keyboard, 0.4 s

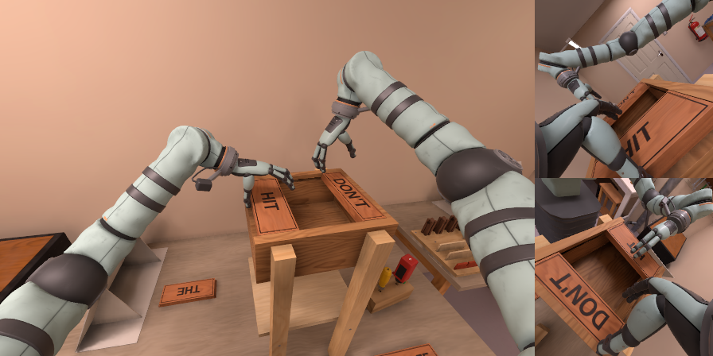R 182 238 490, 38 92 8, -90 39 -18, 72, tips 13 -3 104, 17 82 106, 4 81 105. L 7 285 402, 37 93 3, -91 37 -18, 81, tips 12 16 100, 18 -94 101, 3 -94 103. Base. Head -10 30. Camera 1580, 0 51 86, 100 0 0

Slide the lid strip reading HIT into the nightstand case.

R> d1 x1 L> d55 w11
